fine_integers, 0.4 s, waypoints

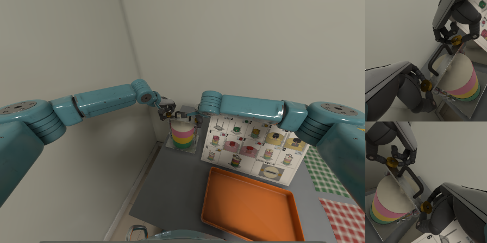R 549 -75 193, 0 0 -100, 100 -2 0, 14, tips 17 26 106, 18 65 107, 6 45 64. L 592 75 193, 0 0 -100, -83 56 0, 16, tips 17 -25 107, 18 -67 107, 6 -45 72. Base. Head 0 46. Camera 134 0 629, 69 0 -72, 0 -100 0
54937,-7538,19341,22425,21985,35,1367,1715,2627,10641,1772,6514,10745,648,4474,6424,59225,7472,19278,14654,-27740,-34,1608,1656,-2488,10652,1806,-6723,10705,597,-4470,7153,0,0,0,9,8032

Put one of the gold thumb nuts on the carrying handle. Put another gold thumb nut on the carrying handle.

54940,-7531,19321,22422,21988,33,991,1693,2757,10557,1816,6107,10616,650,4476,6414,59231,7421,19294,14648,-27743,-26,0,1439,-3185,10594,1982,-5930,10529,598,-4471,7121,7,-7,-5,28,8030
